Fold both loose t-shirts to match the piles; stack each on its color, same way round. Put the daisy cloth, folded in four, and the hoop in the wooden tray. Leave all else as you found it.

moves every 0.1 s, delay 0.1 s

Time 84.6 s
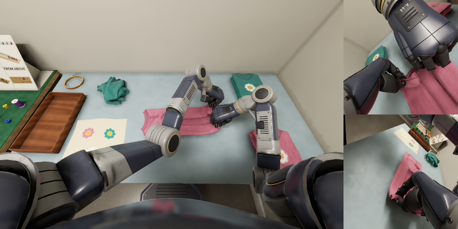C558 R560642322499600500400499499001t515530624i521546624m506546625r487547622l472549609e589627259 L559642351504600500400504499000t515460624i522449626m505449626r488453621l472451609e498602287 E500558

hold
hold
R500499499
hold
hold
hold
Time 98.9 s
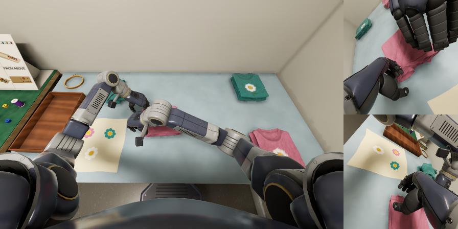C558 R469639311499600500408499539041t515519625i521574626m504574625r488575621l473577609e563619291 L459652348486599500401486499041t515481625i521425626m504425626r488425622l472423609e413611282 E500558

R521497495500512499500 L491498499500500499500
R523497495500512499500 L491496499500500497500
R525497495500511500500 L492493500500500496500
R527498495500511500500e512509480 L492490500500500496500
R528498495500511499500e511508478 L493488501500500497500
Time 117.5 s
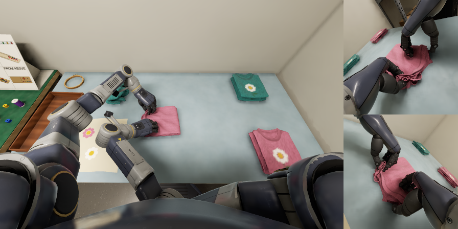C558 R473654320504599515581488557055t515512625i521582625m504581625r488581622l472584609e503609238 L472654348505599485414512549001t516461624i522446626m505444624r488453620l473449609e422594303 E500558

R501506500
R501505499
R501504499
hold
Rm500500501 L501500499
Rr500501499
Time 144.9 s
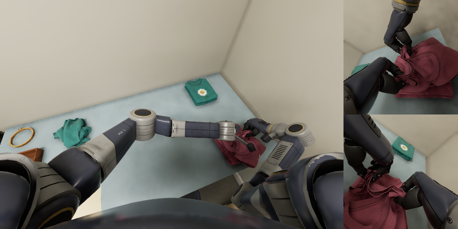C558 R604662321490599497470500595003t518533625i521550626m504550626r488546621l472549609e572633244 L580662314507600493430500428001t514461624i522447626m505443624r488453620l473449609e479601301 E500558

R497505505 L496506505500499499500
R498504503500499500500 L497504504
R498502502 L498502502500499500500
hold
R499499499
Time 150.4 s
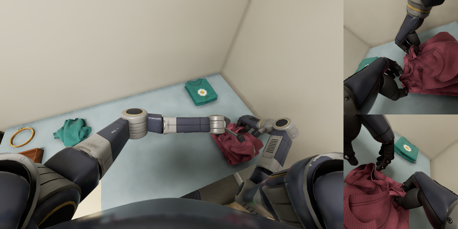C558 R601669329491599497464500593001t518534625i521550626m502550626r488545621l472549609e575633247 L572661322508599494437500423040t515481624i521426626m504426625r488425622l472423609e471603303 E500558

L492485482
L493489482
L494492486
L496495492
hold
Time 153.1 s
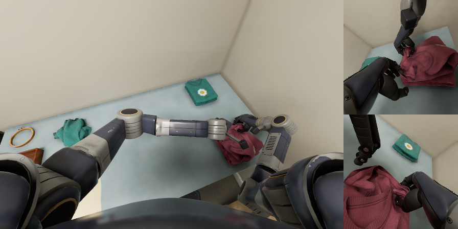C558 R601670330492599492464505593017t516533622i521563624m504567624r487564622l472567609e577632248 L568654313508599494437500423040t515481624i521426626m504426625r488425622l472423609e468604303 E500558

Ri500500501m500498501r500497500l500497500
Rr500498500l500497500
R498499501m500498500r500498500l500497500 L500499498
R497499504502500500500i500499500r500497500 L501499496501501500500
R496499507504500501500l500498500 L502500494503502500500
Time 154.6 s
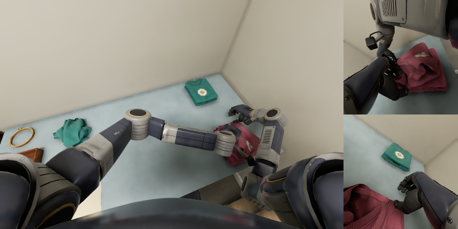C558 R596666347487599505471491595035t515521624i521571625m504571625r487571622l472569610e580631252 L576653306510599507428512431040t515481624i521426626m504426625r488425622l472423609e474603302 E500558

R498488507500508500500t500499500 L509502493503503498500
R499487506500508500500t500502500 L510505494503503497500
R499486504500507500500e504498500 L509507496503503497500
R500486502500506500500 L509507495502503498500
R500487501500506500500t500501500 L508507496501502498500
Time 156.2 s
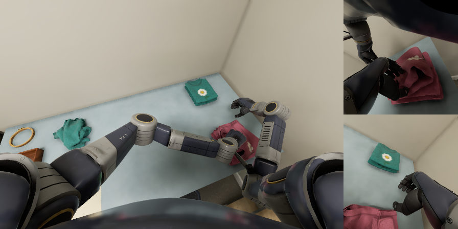C558 R596656351488599507490491599041t515519624i521575625m504574625r487575622l472576610e581631253 L584662304516598513424520439040t515481624i521426626m504426625r488425622l472423609e479605298 E500558

L499514499e501504496
L499512499
L499509498
L499504499
hold
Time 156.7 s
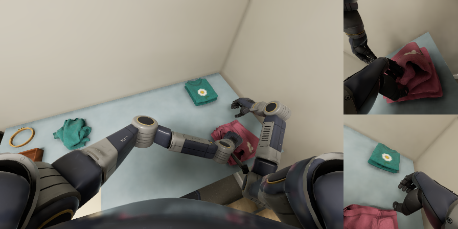C558 R596656351488599507490491599041t515519624i521575625m504574625r487575622l472576610e581631253 L584669304516598513424520439040t515480624i521426626m504426625r488425622l472423609e479607296 E500558

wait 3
L499500500
Lt499501500
hold
hold
L500499500t500495500i500506500m500505500r500506500l500505500
hold
L500499500i500506500m500505500r500506500l500505500
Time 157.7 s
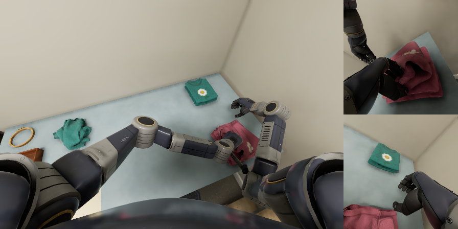C558 R596656351488599507490491599041t515519624i521575625m504574625r487575622l472576610e581631253 L584669305516598513424520439035t515479624i521429626m504428625r488428622l472426609e480607296 E500558

L501499500t500496500i500506500m500505500r500506500l500505500
L501499500t500496500i500506500m500505500r500506500l500505500
L500499500t500496500i500506500m500505500r500506499l500505500
L500499500t500496500i500507500m500505500r500506499l500505500
L500499500t500495500i500507500m500505500r500506500l500506500
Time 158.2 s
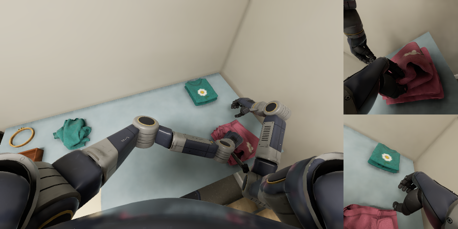C558 R596656351488599507490491599041t515519624i521575625m504574625r487575622l472576610e581631253 L585669305516598513424520439021t515473624i521438626m504436625r488438622l472434609e480606296 E500558

L501500500t500495500i500507499m500505500l500506500
Lt500495500i500508499m500505500r500505500l500506500
L500500500t500495500m500505500r500505500l500506500
L500499500t500494500i500506500m500505500r500505500l501506500
L500499500t500493500i499506499m500506500r500505500l501506500
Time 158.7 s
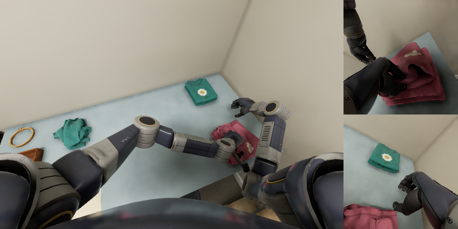C558 R596656351488599507490491599041t515519624i521575625m504574625r487575622l472576610e581631253 L586669306516598513424520439007t515468625i522447626m504444626r488446622l472443609e481606296 E500558

L500500500t500492499i499506498m500506499r500506500l500506500
L500500500t501491499m500506499l500505500
Lt501491497i500505498m500502499
Lt503479492i499512495m500505497
Lt504468485i498519492m501508495
Lt505465483i497521491m501509495
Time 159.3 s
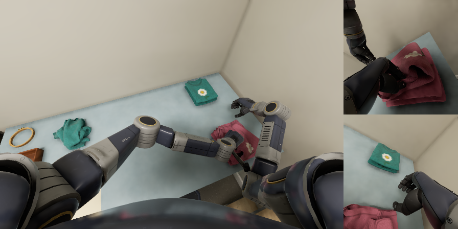C558 R596656351488599507490491599041t515519624i521575625m504574625r487575622l472576610e581631253 L586669306516598513424520439000t514463625i522449626m504450625r488452622l472451610e481606296 E500558

hold
hold
hold
L498495500500502500500
L496490501499504501500
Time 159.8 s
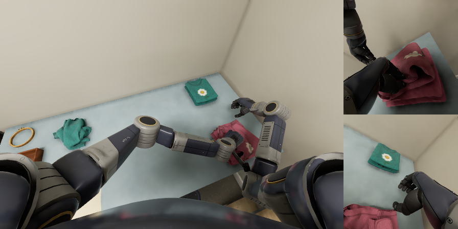C558 R596656351488599507490491599041t515519624i521575625m504574625r487575622l472576610e581631253 L586669306516598513423520439000t514463625i521450626m504451624r488452622l472451610e481606296 E500558

L495486504499506502500
L494485506499507503500
L494488507498508503500
L494492506498509503500
L494494507499509503500e496486512
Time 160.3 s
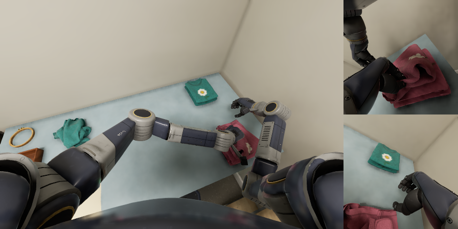C558 R596656351488599507490491599041t515519624i521575625m504574625r487575622l472576610e581631253 L583663309513599508416515448000t514463625i521450626m504452624r488452622l472451610e478602301 E500558

L494495507499509503500e497485511
L494496508498508503500e497487509
L495497508498508502500e498488508
L496497506499506501500
L497498504499504501500
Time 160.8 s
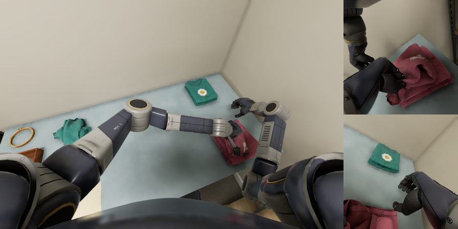C558 R596656351488599507490491599041t515519624i521575625m504574625r487575622l472576610e581631253 L581661313509600504408510462000t514463625i521450626m504452624r488452622l472451610e475595306 E500558

L498499502500502501500
L498499500
hold
hold
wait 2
L499499498
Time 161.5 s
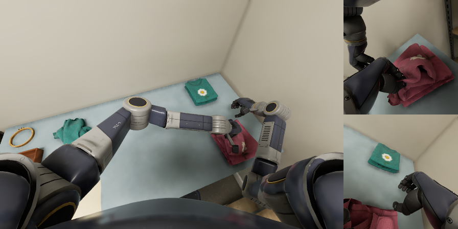C558 R596656351488599507490491599041t515519624i521575625m504574625r487575622l472576610e581631253 L580661314508600504407509464000t514463625i521450626m504452624r488452622l472451610e475594307 E500558

L499500498
L499500498
hold
L499499499500501500500
hold
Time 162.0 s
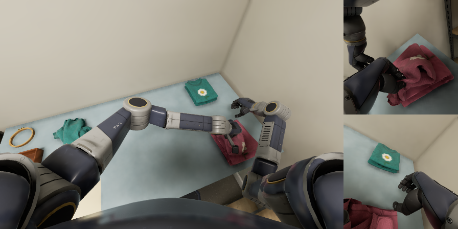C558 R596656351488599507490491599041t515519624i521575625m504574625r487575622l472576610e581631253 L580661314508600503407509465000t514463625i521450626m504452624r488452622l472451610e475594307 E500558

L499499498500499500500
L499499496500498499500
L499501492500496499500
L498502490501494499500
L499502487501493498500
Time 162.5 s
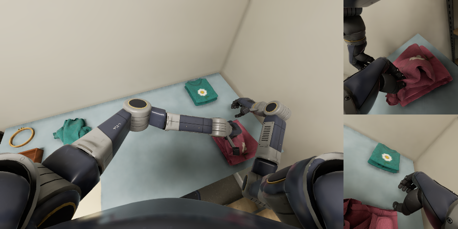C558 R596656351488599507490491599041t515519624i521575625m504574625r487575622l472576610e581631253 L580661312509600504409509461000t514463625i521450626m504452624r488452622l472451610e475595307 E500558

L500503486501493498500
L501503486502492498500
L501503486502492498500
L501504484501492498500
L502504483501492498500e508509490
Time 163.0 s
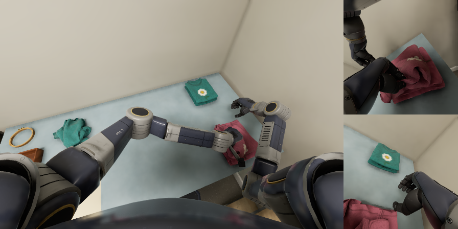C558 R596656351488599507490491599041t515519624i521575625m504574625r487575622l472576610e581631253 L581663305512599508415514448000t514463625i521450626m504452624r488452622l472451610e476601302 E500558

L502505484502492498500e509507490
L502506487502493498500
L500507493501495499500
L498508500
L498507502500499500500
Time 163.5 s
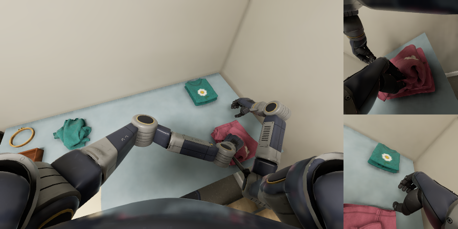C558 R596656351488599507490491599041t515519624i521575625m504574625r487575622l472576610e581631253 L582666300513598511423517439000t514463625i521450626m504452624r488452622l472451610e479606297 E500558

hold
hold
L499500499
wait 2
Lt504469486i498516493m500504498r499498500l499498500
Lt502489495i500498500m500491501r499489501l497488501
Lt501511499i499481500m500476502r499478502l499476501
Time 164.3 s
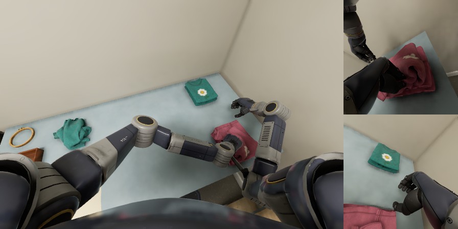C558 R597656351488599507490491599041t515519624i521575625m504574625r487575622l472576610e581631253 L582668300513599511423517438000t514463625i522449626m504451624r487451622l472450610e479606297 E500558

Lt501521500i500477500m500474501r500479500l501479500
Lt501526501i499480499r501487499l502486499
Lt500513500i499483498r501492498l502492499
Lt500504500i498489498r501494499l501494499
Lt500499500i499492498
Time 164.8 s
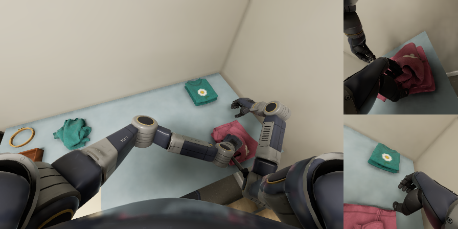C558 R596656351488599507490491599041t515519624i521575625m504574625r487575622l472576610e581631253 L582668300513599511423517438046t515484624i521421625m503423626r487426622l472423610e479606297 E500558

Li500502500r500498500
L499498499i501505501
Li501506502
L499498500
hold
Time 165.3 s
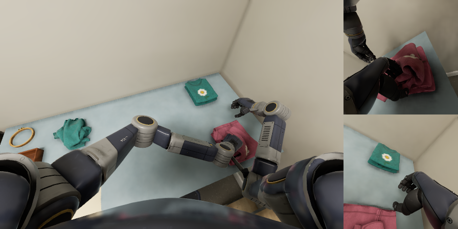C558 R596656351488599507490491599041t515519624i521575625m504574625r487575622l472576610e581631253 L582668300513599511423517438045t515483624i521423625m503423626r488423621l473421609e479606297 E500558

L499498499
hold
L499498499
hold
hold
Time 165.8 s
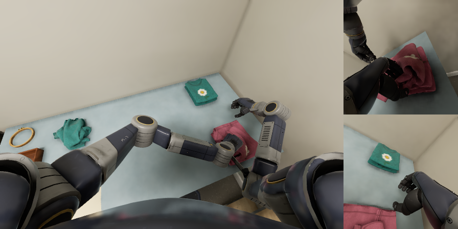C558 R596656351488599507490491599041t515519624i521575625m504574625r487575622l472576610e581631253 L582667301513599511423517438044t515483624i521424626m503423626r488423621l473421609e479606297 E500558

L499499499
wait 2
L497494499499500500500
L495489499499500501500
L493485499498500502500
L492482499498500503500
L492480500498500503500e498490509
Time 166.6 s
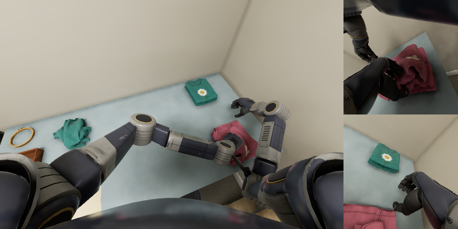C558 R596656351488599507490491599041t515519624i521575625m504574625r487575622l472576610e581631253 L580663300512599509423515438044t515483624i521424626m503423626r488423621l473421609e477605298 E500558

L492481500498500503500e498489510
L493484499498500503500
L494487499
L496493499499500501500
hold
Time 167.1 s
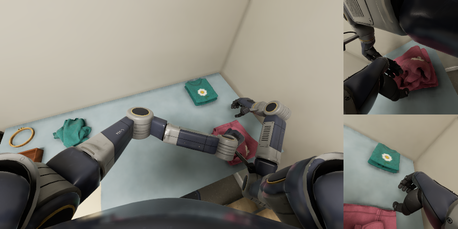C558 R596656351488599507490491599041t515519624i521575625m504574625r487575622l472576610e581631253 L577654300507600506422509438044t515483624i521424626m503423626r488423621l473421609e476601302 E500558

L499499499
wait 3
L500499499
L500499500
hold
hold
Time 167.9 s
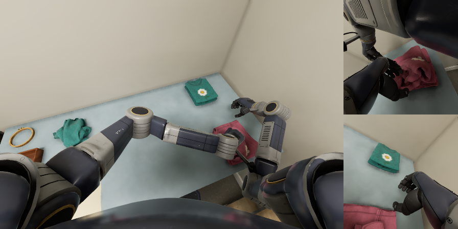C558 R597656351488599507490491599041t515519624i521575625m504574625r487575622l472576610e581631253 L577653301506600505422508438044t515483624i521424626m503423626r488423621l473421609e476601303 E500558

hold
L503502500
L507504502
L509506503
L510507503
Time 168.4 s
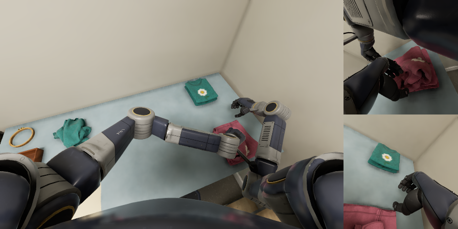C558 R597656351488599507490491599041t515519624i521575625m504574625r487575622l472576610e581631253 L579655302506600505422508438044t515483624i521424626m503423626r488423621l473421609e478601302 E500558

L510506503
L508505502
L504502501
hold
hold
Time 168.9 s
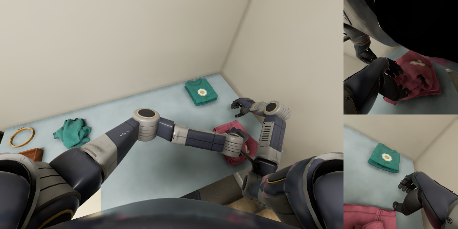C558 R596656351488599507490491599041t515519624i521575625m504574625r487575622l472576610e581631253 L583658303506600505422508438044t515483624i521424626m503423626r488423621l473421609e482600300 E500558

hold
L497498497501501498500t500503500i500497500m501497500r500497500l500497500
L495496496502502497500
L494494496503502496500l500498500
L493493495504502494500
L491492493505503493500e484505503
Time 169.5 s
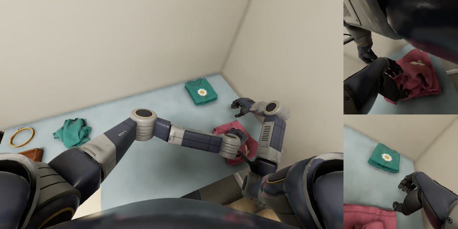C558 R596656351488599507490491599041t515519624i521575625m504574625r487575622l472576610e581631253 L582656302510599508421513440049t515485624i521421626m504420626r488421621l472418609e479602301 E500558

L490492492506504492500
L490492491506505491500
L491493490506505490500
L491495491507504490500
L492497491507504490500
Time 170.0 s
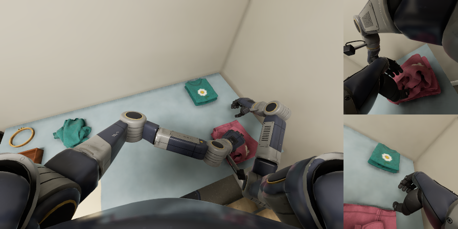C558 R597656351488599507490491599041t515519624i521575625m504574625r487575622l472576610e581631253 L578652299527595517421532448050t515486624i521421626m504420626r488421621l472418609e468607301 E500558

L493499490506505490500
L494501490506505490500e480514489
L494502490505505489500e480515486
L494503489505505489500e480517482
L495504489505505489500e481519478
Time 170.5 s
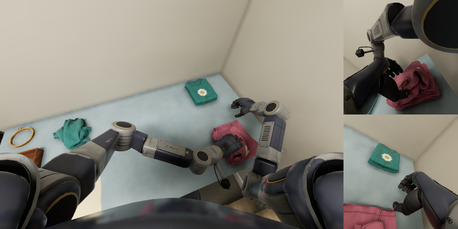C558 R597656351488599507490491599041t515519624i521575625m504574625r487575622l472576610e581631253 L576652294546585524425552460050t515486624i521421626m504420626r488421621l472418609e457615295 E500558

L495504489505504489500e482519475
L496505490505504489500
L497506490506505489500
L498506491505505490500
L499506493505504491500
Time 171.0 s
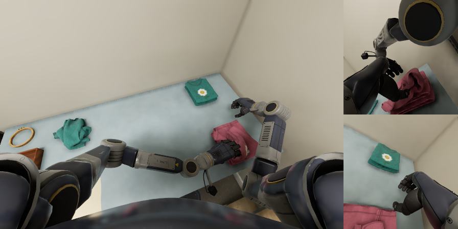C558 R597656351488599507490491599041t515519624i521575625m504574625r487575622l472576610e581631253 L575654289565571527434570472050t515486624i521421626m504420626r488421621l472418609e447625281 E500558

L504507497504502492500
L509506499503501492500
L511504500502500493500
L509503500502500495500
L505501500
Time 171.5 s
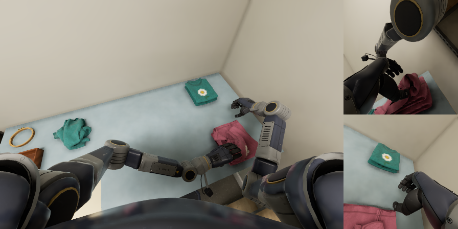C558 R597656351488599507490491599041t515519624i521575625m504574625r487575622l472576610e581631253 L578657288575559529444580479050t515486624i521421626m504420626r488421621l472418609e452625282 E500558

hold
hold
hold
L502500499
L506500500
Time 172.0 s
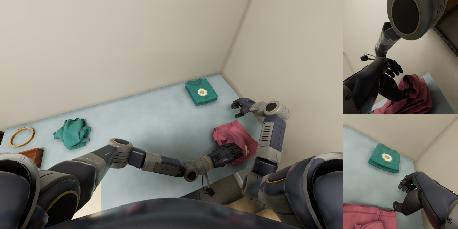C558 R597656351488599507490491599041t515519624i521575625m504574625r487575622l472576610e581631253 L580657288576558529446582480050t515486624i521421626m504420626r488421621l472418609e454624282 E500558

L510500502
L513501503
L514500504
L514499504
L514499504
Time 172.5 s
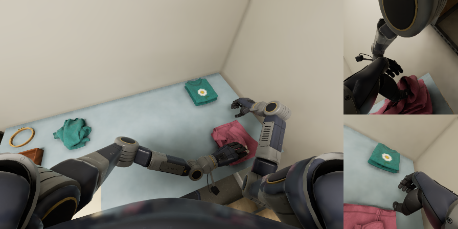C558 R597656351488599507490491599041t515519624i521575625m504574625r487575622l472576610e581631253 L586658290576558529446582480050t515486624i521421626m504420626r488421621l472418609e461623284 E500558

L513499504
L513498505
L513498505
L510499503
L507498502
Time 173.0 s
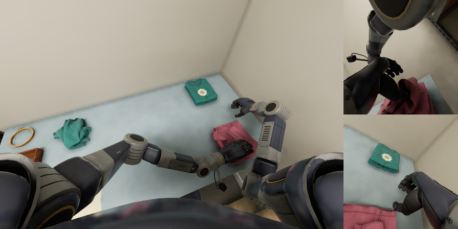C558 R597656351488599507490491599041t515519624i521575625m504574625r487575622l472576610e581631253 L594658293576558529446582480050t515486624i521421626m504420626r488421621l472418609e469620285 E500558

hold
L500499500
hold
hold
hold
L498499502
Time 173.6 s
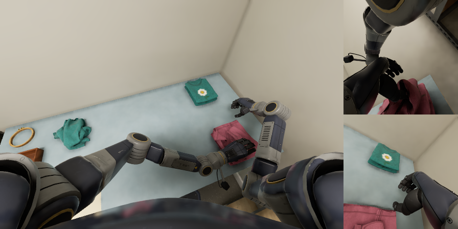C558 R597656351488599507490491599041t515519624i521575625m504574625r487575622l472576610e581631253 L596657293576558529446582480050t515486624i521421626m504420626r488421621l472418609e472619286 E500558

L497498505
L495497508
L494496510
L494495511
L493494512
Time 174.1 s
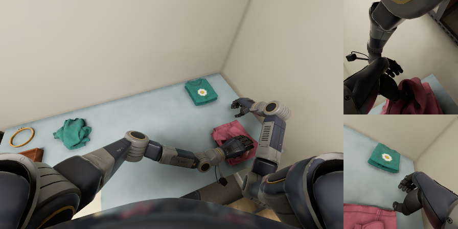C558 R597656351488599507490491599041t515519624i521575625m504574625r487575622l472576610e581631253 L594656298576558529446582480050t515486624i521421626m504420626r488421621l472418609e470619287 E500558

L492495513
L492496512
L492496512
L492497512
L492499512
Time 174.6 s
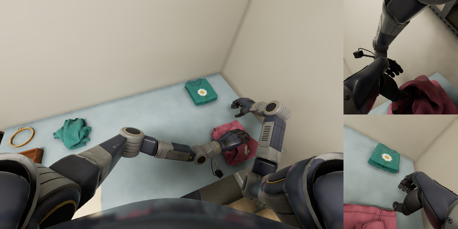C558 R597656351488599507490491599041t515519624i521575625m504574625r487575622l472576610e581631253 L590654305576558529446582480050t515486624i521421626m504420626r488421621l472418609e465617291 E500558

L492499511
L493499509
L496499506
hold
hold
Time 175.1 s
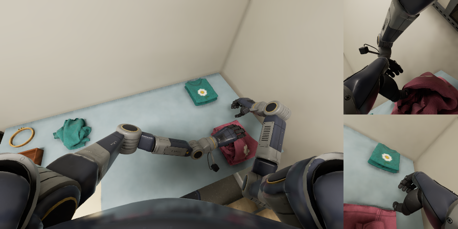C558 R597656351488599507490491599041t515519624i521575625m504574625r487575622l472576610e581631253 L587654310576558529446582480050t515486624i521421626m504420626r488421621l472418609e463616293 E500558

hold
hold
hold
L498499498
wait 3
L503500501
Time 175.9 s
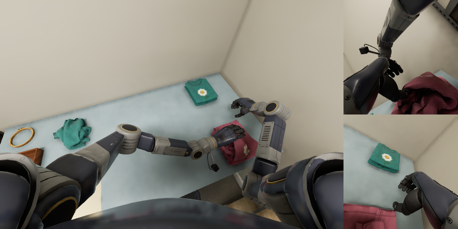C558 R597656351488599507490491599041t515519624i521575625m504574625r487575622l472576610e581631253 L587654310576558529446582480050t515486624i521421626m504420626r488421621l472418609e463616293 E500558

L506500502
L508500503
L509501504
L509500504
L507499503
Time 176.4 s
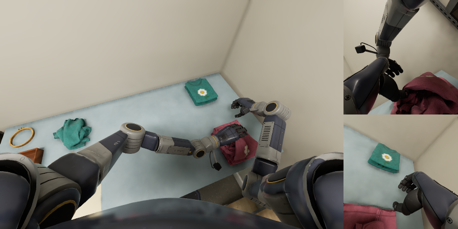C558 R597656351488599507490491599041t515519624i521575625m504574625r487575622l472576610e581631253 L591655311576558529446582480050t515486624i521421626m504420626r488421621l472418609e467614294 E500558

L504499501
hold
hold
hold
L498500499t500494500i500505500m500506500r500505500l500505500
L497501499
